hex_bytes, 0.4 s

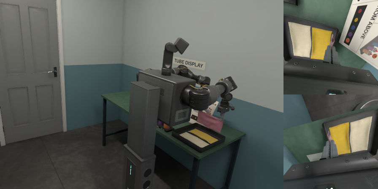R 717 637 1504, -1 100 0, -80 -1 -60, 3. L 592 636 1673, 0 100 0, 80 0 60, 2. Base. Camera 1636, 2 30 95, 100 -7 0

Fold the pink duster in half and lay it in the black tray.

8007C59C6800800800F9D80483E9CA800800800FE5800800800
